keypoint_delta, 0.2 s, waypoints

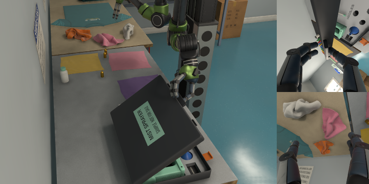R -154 641 2017, -24 94 24, -15 21 -97, 126, tips 0 -75 146, 12 74 147, -12 74 147. L 163 636 910, -42 51 -75, 75 66 3, 25, tips 0 21 146, 12 -21 146, -12 -20 146. Base. Camera 884, 0 56 83, 100 0 0

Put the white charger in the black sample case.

R500500500500501500498500500 L475472493498496500502506504t500496499i500500500m500500500 B500500500
